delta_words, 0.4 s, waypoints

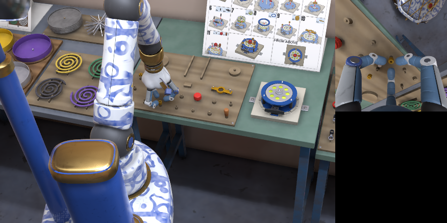R -160 1293 1320, 0 100 1, -100 0 5, 23, tips 0 -20 133, 17 10 133, -16 10 133. Base. Camera 1317, -7 71 70, 99 10 0

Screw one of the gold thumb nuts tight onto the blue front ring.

R down 11 close 13t500508500i494496500m506497500 B500500500
